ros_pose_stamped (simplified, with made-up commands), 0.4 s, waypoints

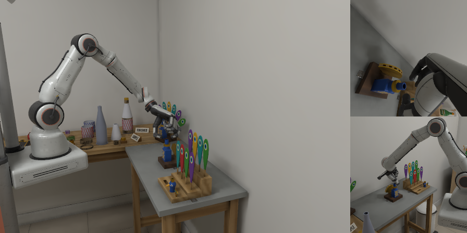R 609 -161 153, -32 -38 -87, 76 -65 1, 27, tips 23 33 155, 23 99 157, 9 62 105, -14 57 92, -31 57 81. Base. Camera -216 -1137 578, 66 72 -23, 74 -67 0
pose: {position: {x: 0.6089, y: -0.1612, z: 0.1535}, orientation: {x: 0.879, y: 0.401, z: -0.232, w: 0.112}}
gripper: {position: 0.0266}
thumb: {thumb_x: 0.0229, thumb_y: 0.0328, thumb_z: 0.1548}
index: {index_x: 0.0234, index_y: 0.0995, index_z: 0.1566}
middle: {middle_x: 0.0087, middle_y: 0.0619, middle_z: 0.1051}
ring: {ring_x: -0.0141, ring_y: 0.0573, ring_z: 0.0919}
little: {little_x: -0.0308, little_y: 0.0568, little_z: 0.0809}
base: {forward: 0.0000, left: 0.0000, turn_left: 0.000}

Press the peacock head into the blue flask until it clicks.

pose: {position: {x: 0.6088, y: -0.1616, z: 0.1651}, orientation: {x: 0.879, y: 0.401, z: -0.234, w: 0.112}}
gripper: {position: 0.0269}
thumb: {thumb_x: 0.0228, thumb_y: 0.0329, thumb_z: 0.1548}
index: {index_x: 0.0232, index_y: 0.0995, index_z: 0.1565}
middle: {middle_x: 0.0087, middle_y: 0.0620, middle_z: 0.1055}
ring: {ring_x: -0.0143, ring_y: 0.0572, ring_z: 0.0931}
little: {little_x: -0.0301, little_y: 0.0568, little_z: 0.0835}
